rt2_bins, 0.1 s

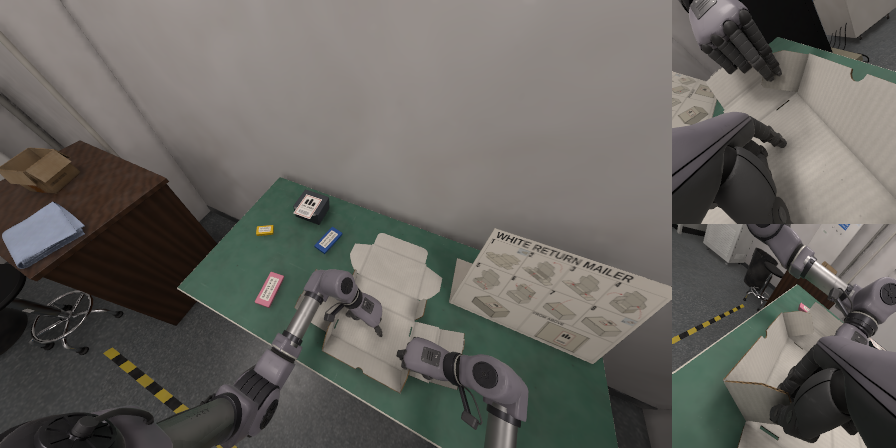R 352 -129 921, -1 6 -100, -2 100 6, 0, tips 16 40 123, 21 52 126, 5 52 125, -12 41 57, -27 38 53. L 415 18 863, 0 -1 -100, -1 100 -1, 71, tips 15 13 122, 26 -104 125, 5 -43 74, -11 -40 66, -27 -37 60. Base. Camera 226 32 1649, 52 25 -81, 44 -90 0

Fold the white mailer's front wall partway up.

0 135 128 124 128 128 128 255 128 128 129 128 128 128 128 128 128 128 129 127 128 129 127 128 128 128 128 128 128 104 128 128 128 128 128 128 128 128 128 128 128 128 128 128 128 128 128 128
